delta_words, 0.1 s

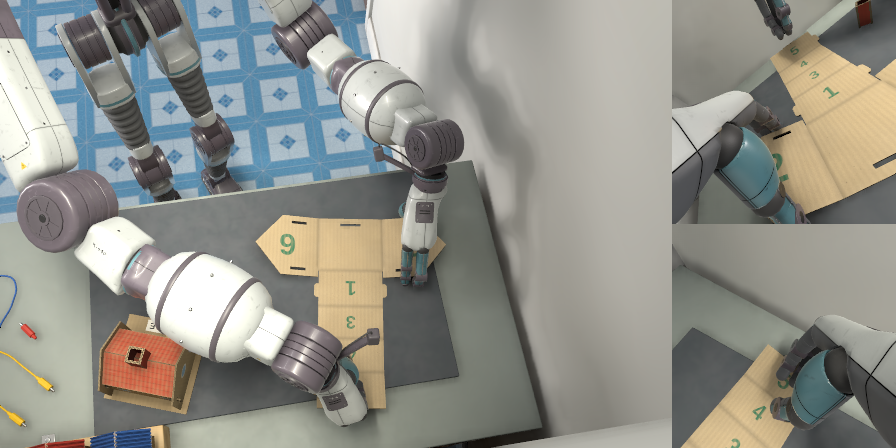R 66 1201 171, 12 88 47, 25 43 -87, 26, tips 21 35 153, 30 81 155, 6 81 154. L 192 1271 446, 0 100 -2, 0 2 100, 119, tips 21 15 151, 30 -132 153, 6 -131 154. Base. Camera 2147, 3 93 36, 100 -3 0

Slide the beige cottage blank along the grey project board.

R up 1 tipaway 0 open 1t500500500i500501500m500501500 L left 16 up 2 away 30 ccw 5 close 9t501490503i500506502m500502500 B500500500
